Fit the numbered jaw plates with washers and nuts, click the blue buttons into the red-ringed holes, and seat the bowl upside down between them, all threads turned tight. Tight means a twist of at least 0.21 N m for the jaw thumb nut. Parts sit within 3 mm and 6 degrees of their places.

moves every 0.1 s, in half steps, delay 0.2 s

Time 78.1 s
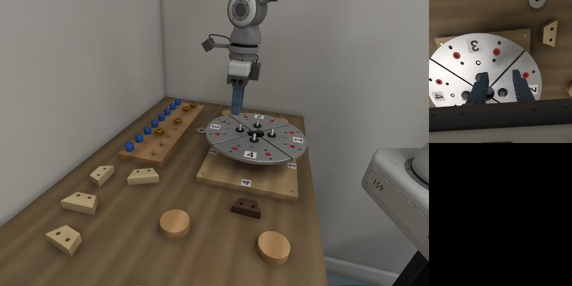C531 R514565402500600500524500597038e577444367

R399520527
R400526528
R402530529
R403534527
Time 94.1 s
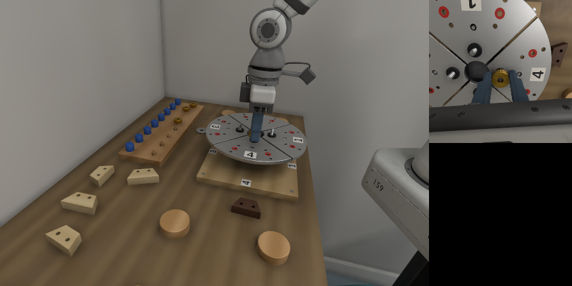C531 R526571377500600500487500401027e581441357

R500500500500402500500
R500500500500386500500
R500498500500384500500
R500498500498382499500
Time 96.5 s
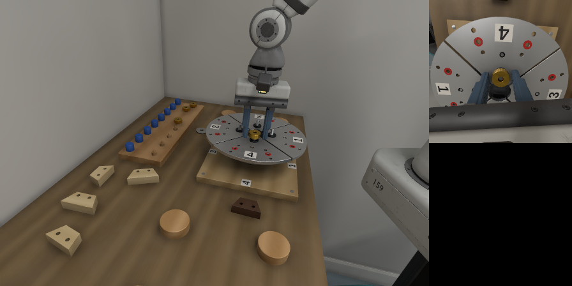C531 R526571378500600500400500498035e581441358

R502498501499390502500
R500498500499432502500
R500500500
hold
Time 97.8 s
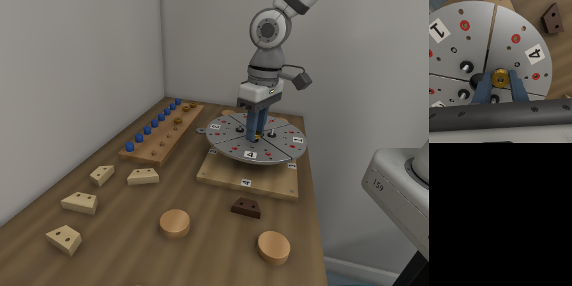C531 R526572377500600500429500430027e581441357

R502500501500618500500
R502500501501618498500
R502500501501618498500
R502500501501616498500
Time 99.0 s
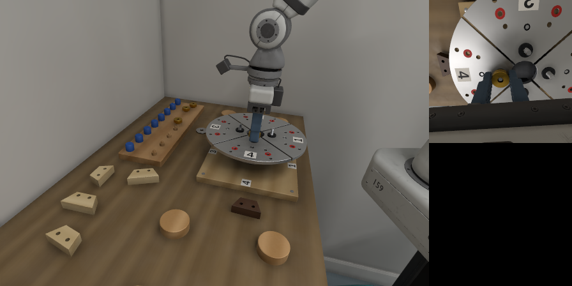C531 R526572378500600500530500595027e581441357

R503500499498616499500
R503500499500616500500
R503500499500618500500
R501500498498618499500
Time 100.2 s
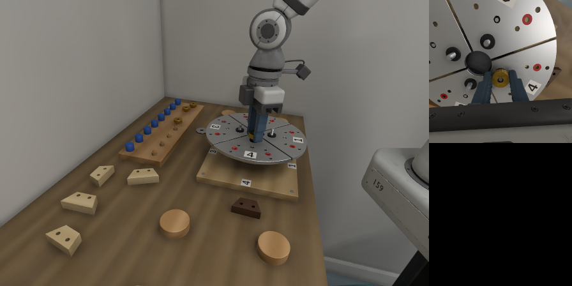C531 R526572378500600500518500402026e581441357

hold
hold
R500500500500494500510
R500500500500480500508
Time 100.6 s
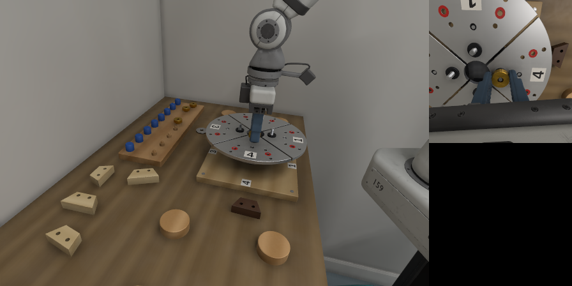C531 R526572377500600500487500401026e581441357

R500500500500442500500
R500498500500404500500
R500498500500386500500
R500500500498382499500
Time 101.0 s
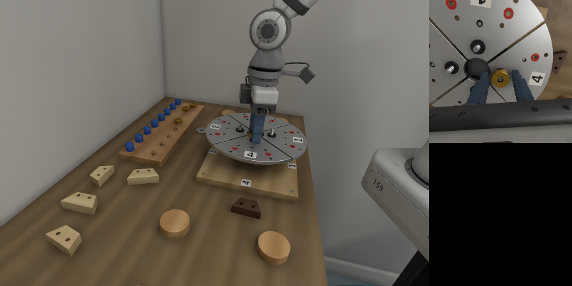C531 R526572377500600500508500400036e581441357

R500500500498382499500
R502500501499382502500
R502500501499382502500
R500500500500382500500
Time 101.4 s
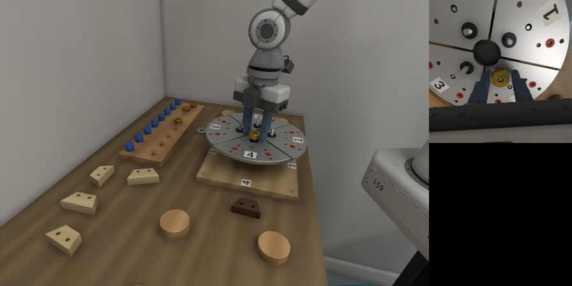C531 R526572377500600500582500442034e581441358

R498500499500382500500
R500500500500384500500
R502498501500384500500
R500500500500382500500
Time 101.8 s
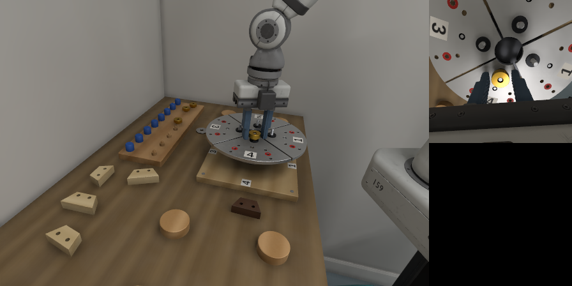C531 R526572377500600500596500528034e581441357

R500500500500382500500
R500500500500382500500
R500500500500382500500
R500500500500382500500
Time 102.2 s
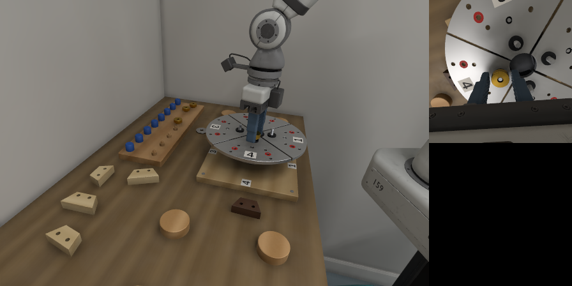C531 R526572378500600500539500592034e581441357

R500500500498384499500
R500498500498384499500
R500498500499382502500
R501500498499382502500
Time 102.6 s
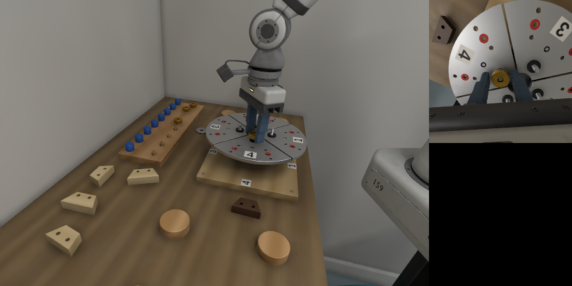C531 R526572378500600500454500589034e581441358

R503500499500382500500
R500500500500382500500
R500500500499382502500
R500500500499382502500
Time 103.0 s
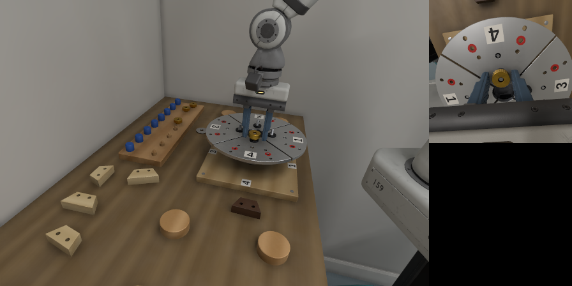C531 R526572377500600500402500520034e581441358

R500500500500384500500
R500500500500392500500
R500500500500432500500
R502498501499476502500
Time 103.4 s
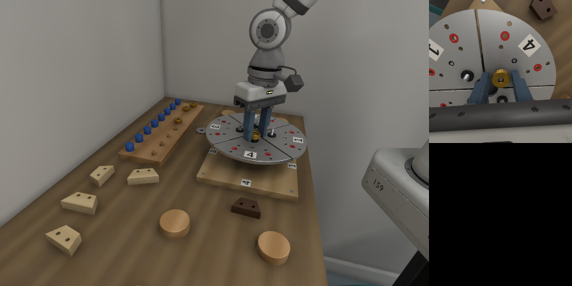C531 R526572377500600500423500436034e581441358

R500498500
R500500500500500500500
hold
R500500500500502500465
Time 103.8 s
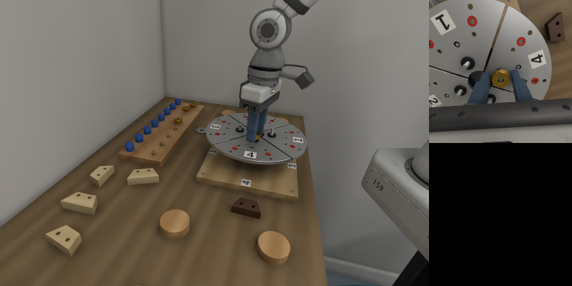C531 R526572377500600499446499416034e581441358

R500500500500508500500
R500500500500520500500
R500500500500558500500
R500500500500596500500
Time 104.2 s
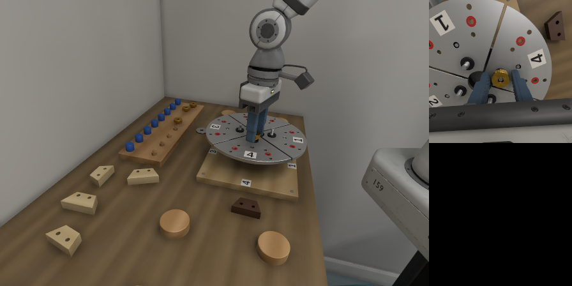C531 R526572377500600500444500417033e581441358

R500500500501614498500
R502500501501618498500
R502500501501618498500
R502500501501616498500
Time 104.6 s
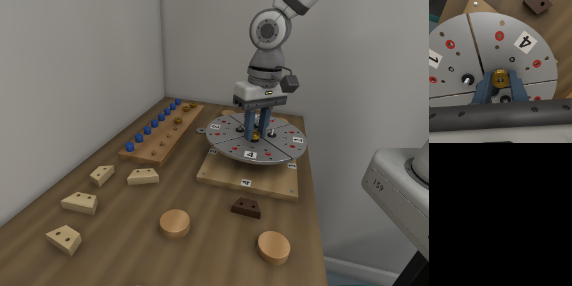C531 R526572377500600499406500466027e581441358

R502500501501616498500
R502500501501618498500
R502500501501618498500
R502500501499618497500
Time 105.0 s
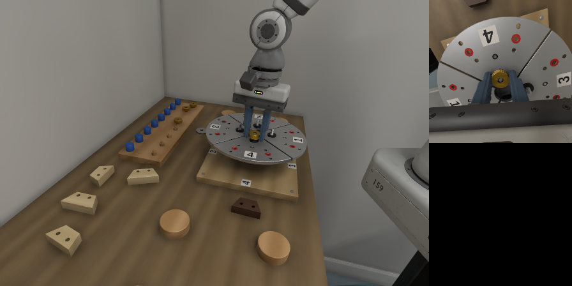C531 R526572377499600500414500551026e581441358

R502500501499618497500
R502500501498618499500
R503500499500618500500
R503500499500618500500
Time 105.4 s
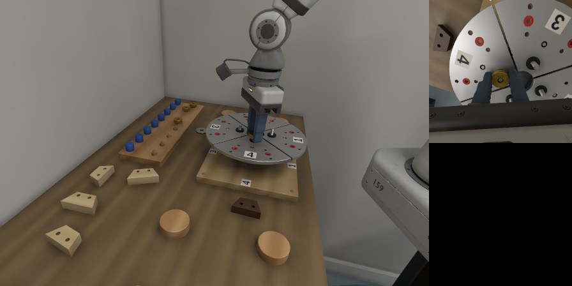C531 R526572377500600500486500599026e581441358

R503500499498618499500
R503500499498618499500
R503500499498618499500
R503500499500618500500
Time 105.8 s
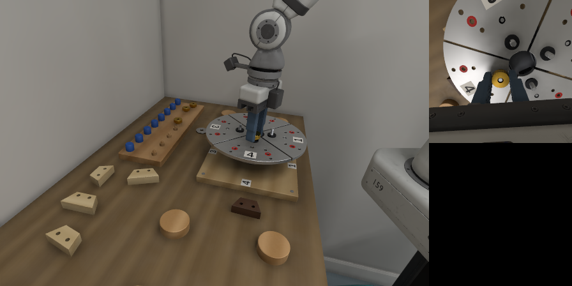C531 R526572378500600500568500573026e581441358

R501500498501618498500
R501500498500618500500
R501500498500618500500
R501500498498618499500
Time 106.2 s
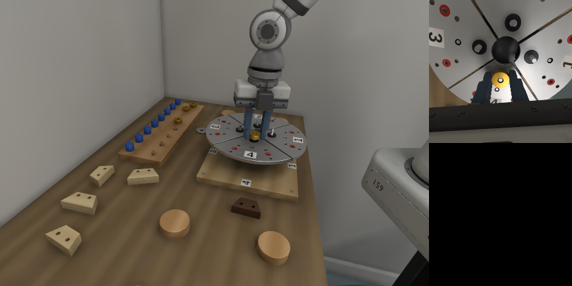C531 R526572378500600500600500493026e581441358

R501500498498618499500
R500500500500618500500
R500500500501618498500
R500500500499610497500
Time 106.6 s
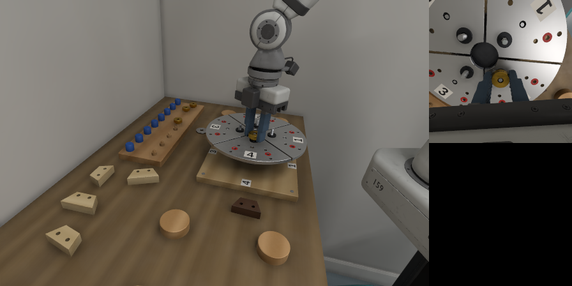C531 R526572378499600500558500418026e581441358

R500500500500568500500
R500500500500524500500
hold
hold
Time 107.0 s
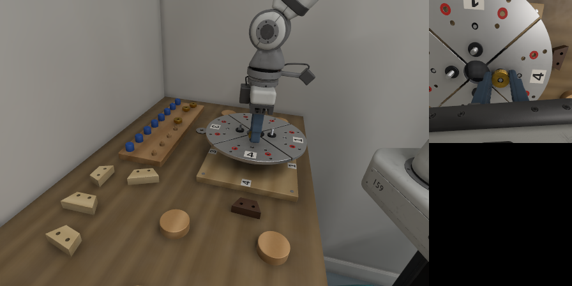C531 R526572377500600500488500401026e581441358

R500500500500492500510
R500500500500480500508
R500500500500442500500
R500500500499402502500
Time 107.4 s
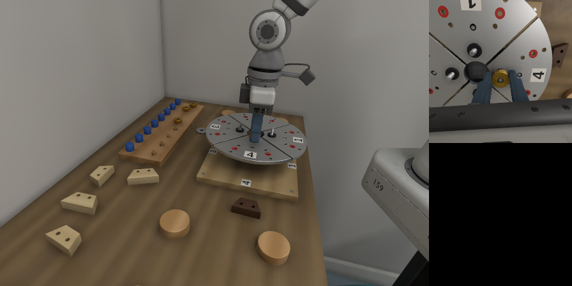C531 R526572377500600500488500401026e581441358

R500498500499386502500
R500498500500384500500
R500500500500382500500
R500500500500382500500
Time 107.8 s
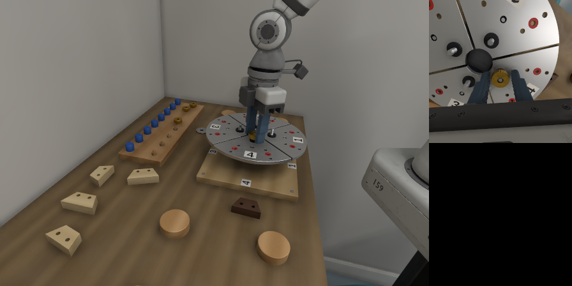C531 R526572377499600500549500413034e581441358

R502500501500382500500
R500500500500382500500
R500500500500382500500
R500500500500382500500
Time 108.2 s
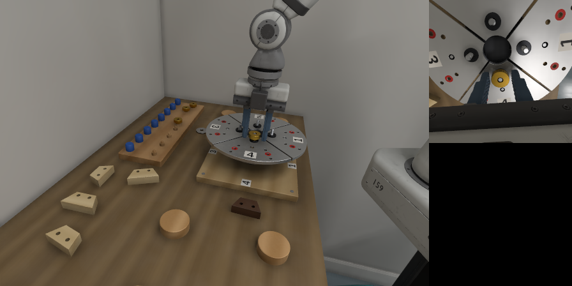C531 R526572378500600500599500483034e581441357

R500500500498382499500
R500500500498382499500
R500500500500384500500
R500498500499384502500
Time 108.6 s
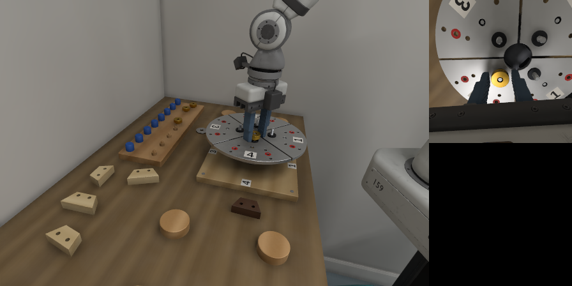C531 R526572377500600500567500574034e580441358

R500498500499382502500
R500500500500382500500
R500500500500382500500
R500500500500382500500
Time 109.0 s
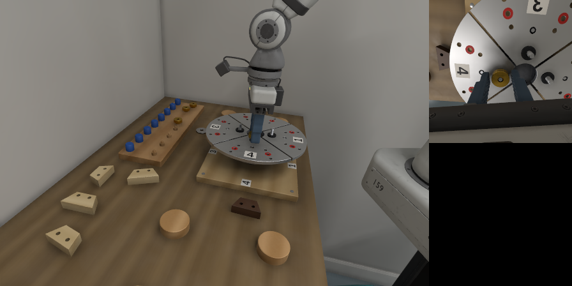C531 R526572378500600499497501600034e581441358

R502500501500382500500
R500500500499382502500
R500500500499382502500
R500500500500382500500
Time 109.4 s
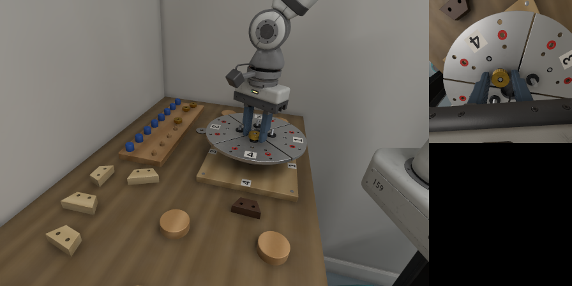C531 R526572378500600500414500551034e581441358

R500500500500382500500
R500500500499382502500
R502498501499384502500
R502498501500392500500
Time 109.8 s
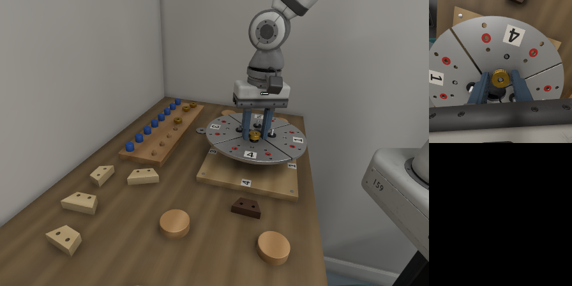C531 R526572377500600500403500475034e580441358

R500500500500432500500
R498500499500476500500
R500500500500496500500
hold
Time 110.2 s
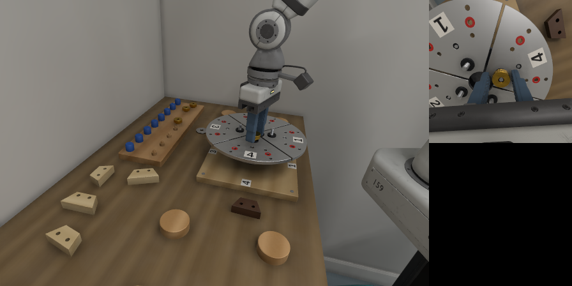C531 R526572378500600500444500417034e581441358

hold
R500500500500508500465
R500500500500520500500
R500500500500554500500
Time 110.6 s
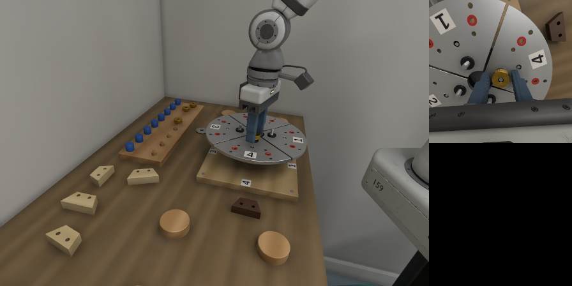C531 R526572378500600500445500416034e581441358

R500500500500588500500
R502500501500602500500
R502500501500606500500
R502500501501606498500
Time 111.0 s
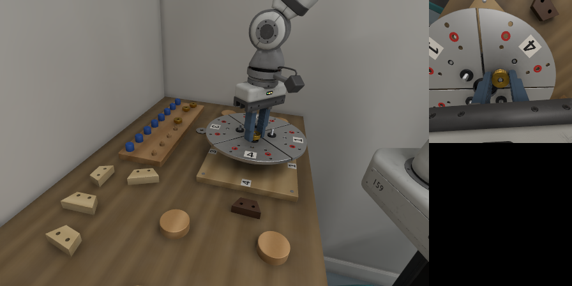C531 R526572377500600499408500460026e581441358

R502500501501606498500
R502500501501606498500
R502500501501606498500
R502500501501606498500
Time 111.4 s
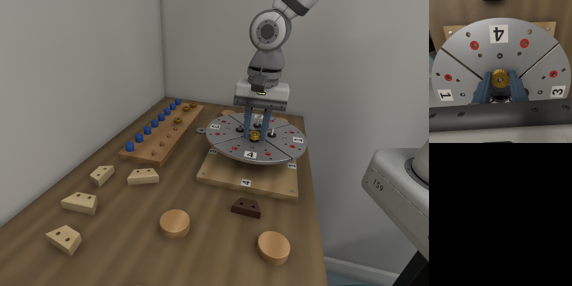C531 R526572377499600499404500529026e581441358

R502500501501606498500
R502500501499608497500
R502500501499608497500
R502500501498606499500
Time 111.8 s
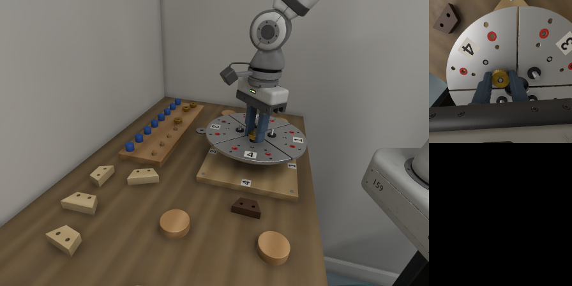C531 R526572377499600500454500589026e581441358

R502500501500606500500
R502500501500606500500
R503500499498606499500
R503500499498606499500
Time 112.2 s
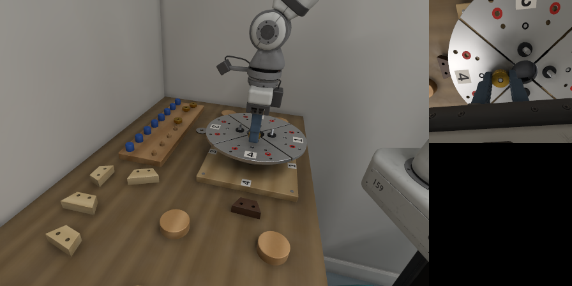C531 R526572378499600500533500594026e581441358

R503500499500606500500
R503500499500606500500
R503500499498608499500
R503500499498608499500
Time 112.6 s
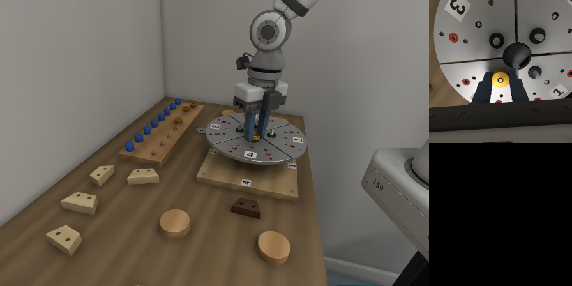C531 R526572378499600500591501542026e581441358

R501500498501606498500
R500500500501606498500
R500500500498604499500
R500500500498588499500
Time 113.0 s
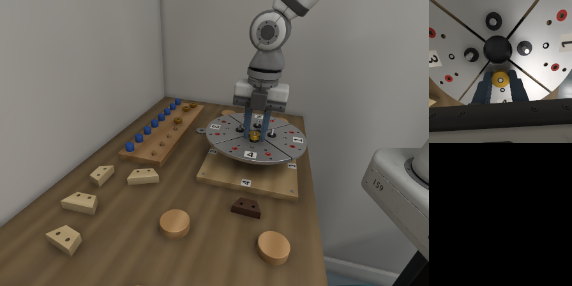C531 R526572378500600500593500464026e581441358

R500500500500570500500
R500500500500554500500
R500500500500542500500
R502500501501526498500
